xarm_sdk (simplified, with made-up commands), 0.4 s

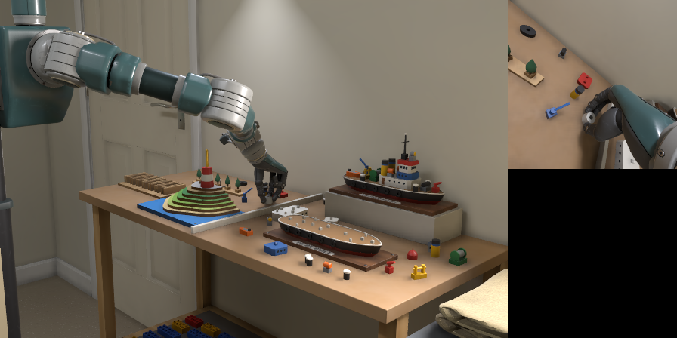R 628 -211 824, -1 -1 -100, 100 -5 0, 16, tips 14 28 125, 24 59 126, 6 60 125, -10 40 61, -21 39 55. Base. Camera -616 -1377 1279, 70 69 -21, 70 -71 0
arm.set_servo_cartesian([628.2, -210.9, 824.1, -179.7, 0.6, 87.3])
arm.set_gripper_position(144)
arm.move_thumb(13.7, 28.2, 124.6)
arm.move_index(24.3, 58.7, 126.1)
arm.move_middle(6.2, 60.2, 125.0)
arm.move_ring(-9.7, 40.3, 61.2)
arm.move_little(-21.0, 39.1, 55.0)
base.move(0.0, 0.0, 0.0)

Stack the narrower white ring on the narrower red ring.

arm.set_servo_cartesian([598.8, -205.0, 898.9, -179.7, 0.2, 94.5])
arm.set_gripper_position(15)
arm.move_thumb(16.3, 42.3, 121.1)
arm.move_index(22.2, 50.5, 122.9)
arm.move_middle(6.0, 56.1, 123.5)
arm.move_ring(-9.7, 40.8, 58.3)
arm.move_little(-21.1, 40.1, 52.6)
